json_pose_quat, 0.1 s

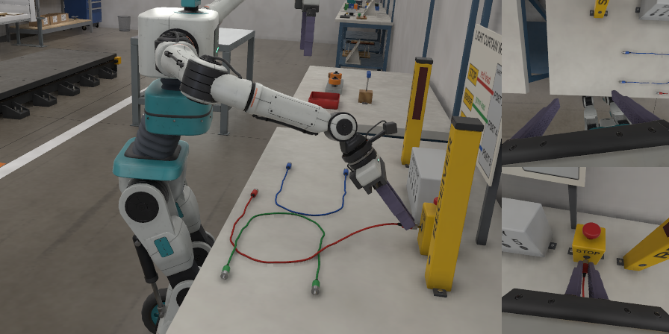R 605 -569 61, 63 -12 -76, -18 -98 0, 13. L 423 122 326, 0 0 -100, 0 -100 0, 128. Base. Camera 239 -1685 573, 1 94 -34, 100 0 5
{"right": {"position": [0.605, -0.569, 0.061], "rotation": [0.032, 0.935, -0.084, 0.342], "gripper": 0.013}, "left": {"position": [0.423, 0.122, 0.326], "rotation": [0.000, 1.000, 0.000, 0.000], "gripper": 0.128}, "base": [0.000, 0.000, 0.000]}

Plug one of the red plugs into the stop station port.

{"right": {"position": [0.612, -0.571, 0.062], "rotation": [0.032, 0.935, -0.085, 0.342], "gripper": 0.000}, "left": {"position": [0.423, 0.122, 0.327]}}
